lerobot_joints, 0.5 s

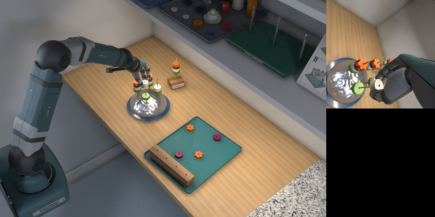R joints -20 28 101 11 -23, 635 215 197, 17 -19 -97, 78 63 1, 24, tips 15 26 124, 21 65 125, 4 65 125. Torso joints 676. Camera -37 -920 1316, 40 59 -70, 82 -57 -1
{"j1.pos": -20.4, "j2.pos": 27.8, "j3.pos": 100.7, "j4.pos": 11.5, "j5.pos": -23.1, "grip.pos": 25, "thumb_x.pos": 15.0, "thumb_y.pos": 26.1, "thumb_z.pos": 124.2, "index_x.pos": 21.1, "index_y.pos": 64.9, "index_z.pos": 125.3, "middle_x.pos": 3.7, "middle_y.pos": 65.0, "middle_z.pos": 125.2, "t1.pos": 676.1}

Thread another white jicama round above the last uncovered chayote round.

{"j1.pos": -20.5, "j2.pos": 34.1, "j3.pos": 101.8, "j4.pos": 4.1, "j5.pos": -23.1, "grip.pos": 9, "thumb_x.pos": 15.2, "thumb_y.pos": 30.9, "thumb_z.pos": 123.2, "index_x.pos": 20.8, "index_y.pos": 61.3, "index_z.pos": 124.6, "middle_x.pos": 3.8, "middle_y.pos": 62.9, "middle_z.pos": 124.4, "t1.pos": 676.2}
